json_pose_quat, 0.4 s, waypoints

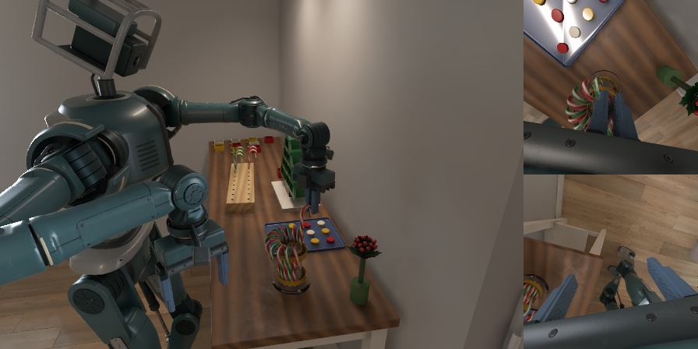R 301 -344 240, 0 0 -100, -77 -64 0, 96. L 537 4 216, 1 0 -100, 68 -74 1, 8. Base. Camera 458 -819 679, -6 91 -40, 100 6 -3
{"right": {"position": [0.301, -0.344, 0.240], "rotation": [0.001, -0.906, 0.423, -0.002], "gripper": 0.096}, "left": {"position": [0.537, 0.004, 0.216], "rotation": [0.002, 0.932, 0.363, 0.002], "gripper": 0.008}, "base": [0.000, 0.000, 0.000]}

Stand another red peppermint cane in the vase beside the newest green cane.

{"right": {"position": [0.302, -0.345, 0.240]}, "left": {"position": [0.537, 0.006, 0.155], "rotation": [0.002, 0.932, 0.363, 0.003], "gripper": 0.007}}
